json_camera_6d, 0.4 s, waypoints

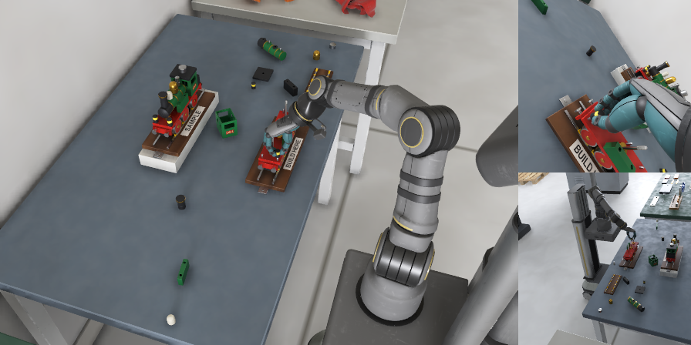R 48 -55 1345, 1 67 74, -100 -3 4, 5, tips 13 30 104, 20 48 105, 5 47 106. Base. Camera 1061, -1 -68 -74
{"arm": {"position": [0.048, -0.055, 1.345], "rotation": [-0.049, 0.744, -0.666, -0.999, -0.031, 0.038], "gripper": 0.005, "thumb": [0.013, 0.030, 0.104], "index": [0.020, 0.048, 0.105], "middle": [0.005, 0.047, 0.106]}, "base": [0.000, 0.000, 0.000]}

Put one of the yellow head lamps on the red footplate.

{"arm": {"position": [0.048, -0.049, 1.352], "rotation": [-0.048, 0.761, -0.646, -0.999, -0.032, 0.037], "gripper": 0.000, "thumb": [0.013, 0.037, 0.102], "index": [0.019, 0.044, 0.103], "middle": [0.005, 0.043, 0.104]}, "base": [0.000, 0.000, 0.000]}
